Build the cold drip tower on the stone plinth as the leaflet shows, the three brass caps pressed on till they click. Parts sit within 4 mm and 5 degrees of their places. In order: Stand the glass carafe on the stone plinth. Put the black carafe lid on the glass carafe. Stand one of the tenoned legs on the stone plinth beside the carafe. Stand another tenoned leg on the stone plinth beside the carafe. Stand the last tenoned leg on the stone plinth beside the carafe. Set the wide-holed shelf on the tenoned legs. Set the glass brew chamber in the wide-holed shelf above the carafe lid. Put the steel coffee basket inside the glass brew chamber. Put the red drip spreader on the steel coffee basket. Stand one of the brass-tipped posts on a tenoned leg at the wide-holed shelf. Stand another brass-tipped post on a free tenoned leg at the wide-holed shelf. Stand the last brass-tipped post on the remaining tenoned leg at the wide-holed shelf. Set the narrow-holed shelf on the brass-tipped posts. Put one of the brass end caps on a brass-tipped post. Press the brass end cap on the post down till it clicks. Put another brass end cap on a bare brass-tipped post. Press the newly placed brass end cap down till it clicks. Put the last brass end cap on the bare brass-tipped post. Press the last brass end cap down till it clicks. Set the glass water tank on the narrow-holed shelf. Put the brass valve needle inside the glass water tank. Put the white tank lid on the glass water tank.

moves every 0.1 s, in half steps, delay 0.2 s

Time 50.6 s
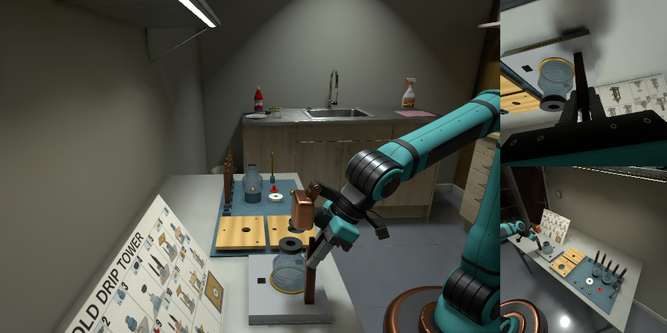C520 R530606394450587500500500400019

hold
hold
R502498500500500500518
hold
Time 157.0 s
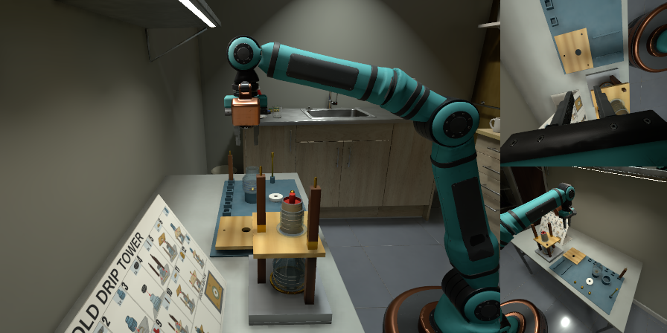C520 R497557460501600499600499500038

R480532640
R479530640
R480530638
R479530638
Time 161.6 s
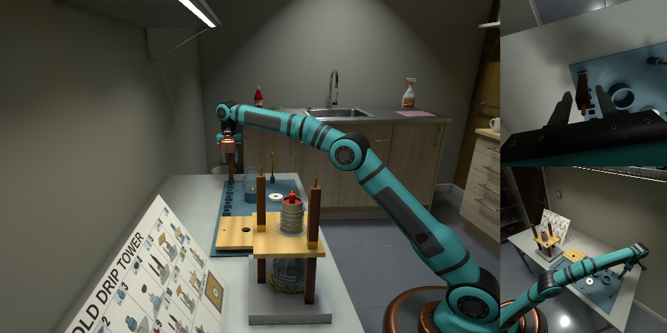C520 R475612587501600500600499500045

R502496498500500500467
hold
hold
hold
R502494498
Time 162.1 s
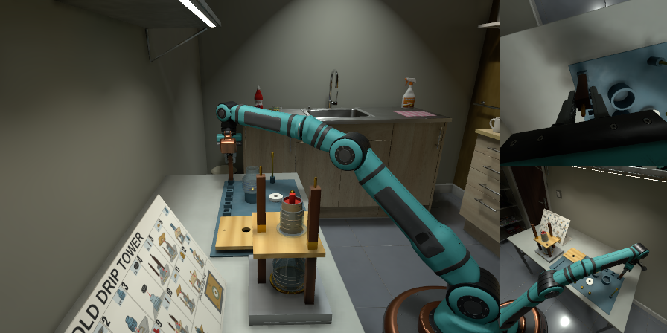C520 R476612587501600500600499500020

R502476496
R502452496
R502420494
R504396488
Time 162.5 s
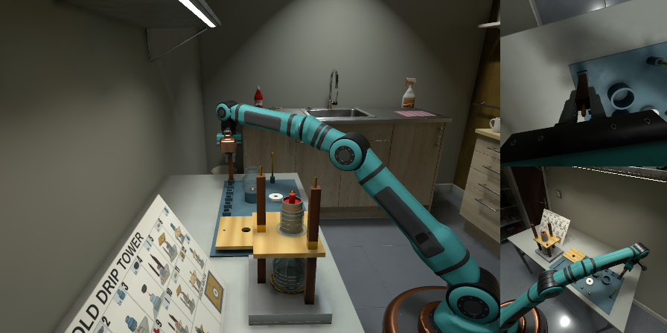C520 R475611587501600500600499500020

R510380474
R518374454
R528380430
R534396408
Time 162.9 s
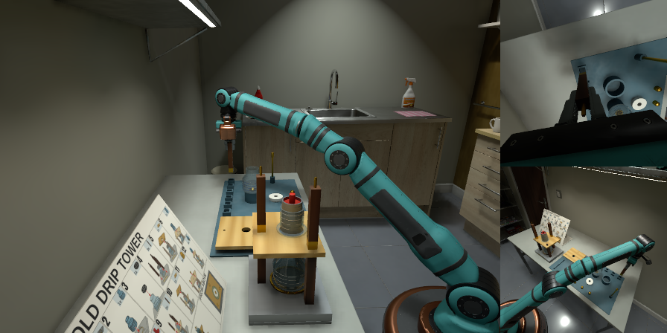C520 R476594585501600500600499500020

R540418390
R547438376
R548456368
R550468364
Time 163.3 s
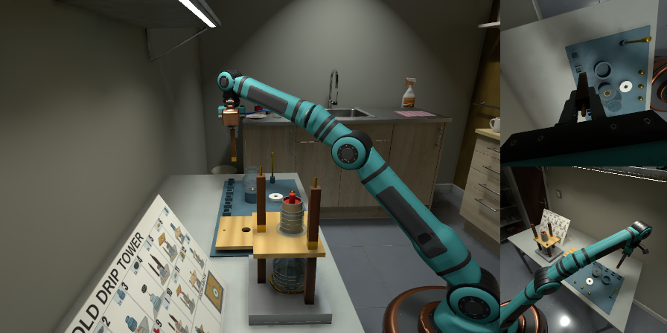C520 R481578570501600500600499500020

R550474364500500502500
R551476364
R550476362
R550476362
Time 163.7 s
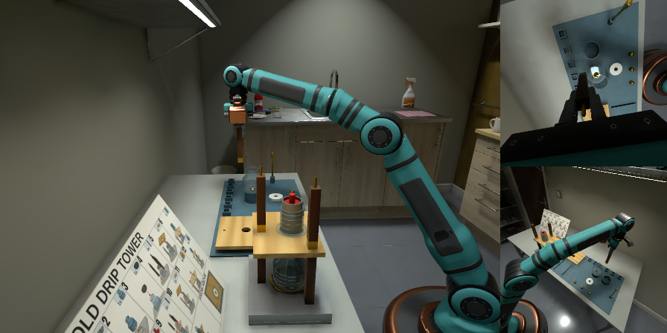C520 R489573548501600501600499500020

R550476362500500500500
R550476364
R550476364
R550476364
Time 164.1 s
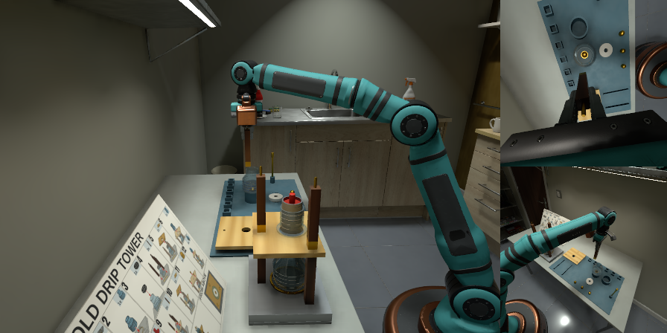C520 R498570525500600501600500500020

R550476364
R550476364
R550476364
R550476364
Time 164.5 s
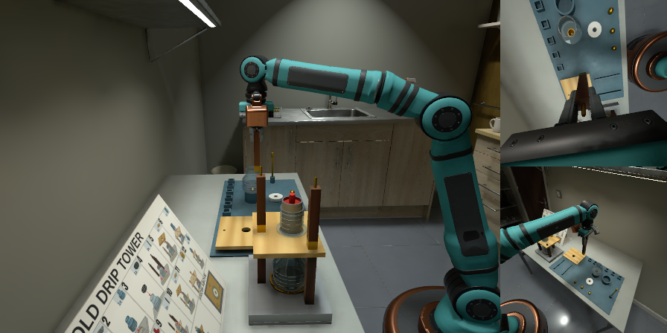C520 R506566502500600501600500500020

R550476364
R550476366
R550476366
R550476366
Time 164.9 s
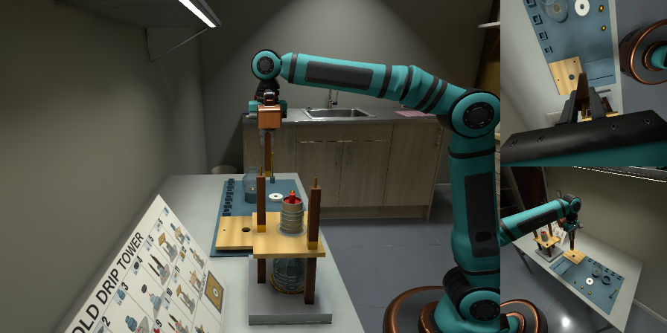C520 R514563480500600501600500500020

R550476366
R550476366
R550480366
R550486368
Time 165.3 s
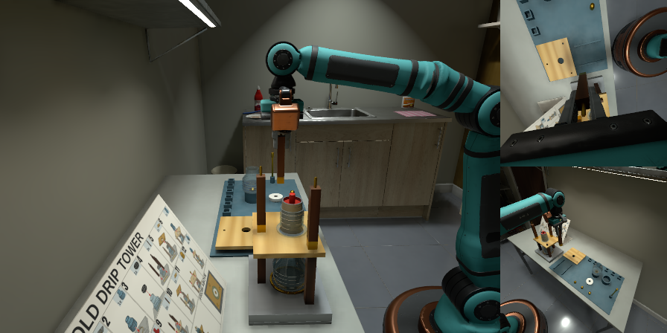C520 R522559457500600501600500500020

R544506382
R536522404
R524536438
R514538466
